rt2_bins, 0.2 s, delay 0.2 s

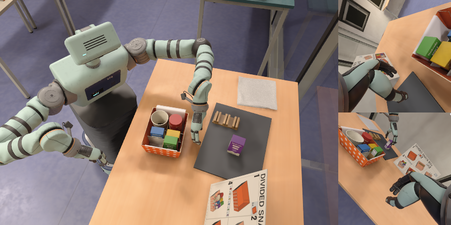R 500 -221 192, 0 0 -100, 77 64 0, 14, tips 13 26 104, 17 53 105, 4 53 105. L 642 155 150, 21 15 -97, -55 83 1, 53, tips 13 -7 104, 18 -72 105, 3 -72 105. Base. Camera 957 -244 1023, -45 35 -82, 64 77 -2

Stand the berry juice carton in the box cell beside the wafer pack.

0 128 128 128 128 128 128 210 128 128 128 128 128 128 128 128 128 151 154 128 127 130 119 86 128 128 128 128 128 128 128 128 128 128 128 128
